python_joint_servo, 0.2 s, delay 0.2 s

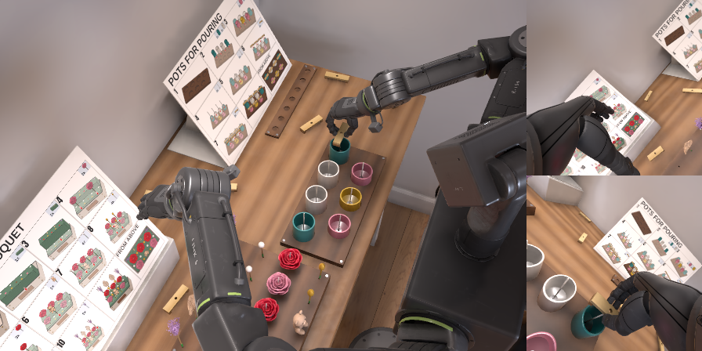R joints 54 105 -65 138 59 -48 48, 385 -366 914, 2 -2 -100, 100 1 2, 13, tips 13 26 104, 19 52 105, 5 52 105, -8 35 47, -18 35 43. L joints 139 35 -120 101 100 -61 52, 541 118 1132, 0 0 -100, -99 17 0, 81, tips 13 10 103, 18 -89 104, 3 -90 105, -11 -90 102, -24 -88 86. Torso joints 656. Base. Camera 148 532 1993, 27 -53 -81, -91 -41 -4
right.servo_j([0.946, 1.826, -1.138, 2.403, 1.033, -0.846, 0.839])
right.gripper.move(0.013)
right.move_thumb(0.013, 0.026, 0.104)
right.move_index(0.019, 0.052, 0.105)
right.move_middle(0.005, 0.052, 0.105)
right.move_ring(-0.008, 0.035, 0.047)
right.move_little(-0.018, 0.035, 0.043)
left.servo_j([2.434, 0.619, -2.092, 1.755, 1.746, -1.071, 0.900])
left.gripper.move(0.081)
left.move_thumb(0.013, 0.010, 0.103)
left.move_index(0.018, -0.089, 0.104)
left.move_middle(0.003, -0.090, 0.105)
left.move_ring(-0.011, -0.090, 0.102)
left.move_little(-0.024, -0.088, 0.086)
torso.move(0.656)
base.move(0.000, 0.000, 0.000)

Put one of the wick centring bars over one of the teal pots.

right.servo_j([0.913, 1.804, -1.201, 2.393, 0.914, -0.801, 0.904])
right.gripper.move(0.000)
right.move_thumb(0.014, 0.039, 0.100)
right.move_index(0.019, 0.046, 0.103)
right.move_middle(0.005, 0.045, 0.102)
right.move_ring(-0.008, 0.035, 0.048)
right.move_little(-0.017, 0.034, 0.043)
